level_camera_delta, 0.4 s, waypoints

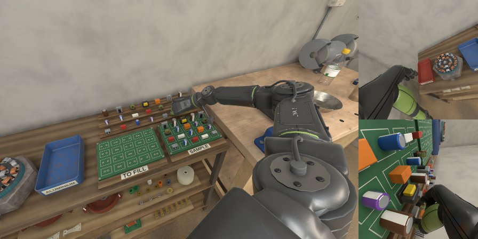R -16 530 623, -28 71 65, -91 0 -40, 15, tips 17 26 124, 15 67 125, 7 45 64, -10 42 57, -22 42 52. L -569 222 0, 0 100 0, 66 0 -75, 96, tips 15 12 123, 21 -106 124, 4 -106 125, -13 -107 122, -28 -104 102. Base. Head -42 43. Camera 552, 0 69 73, 100 0 0

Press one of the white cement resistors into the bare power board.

R502502496506500500485t500506499i501495499m500500500r500500500l500499500 L500500500500500500500 B501500500
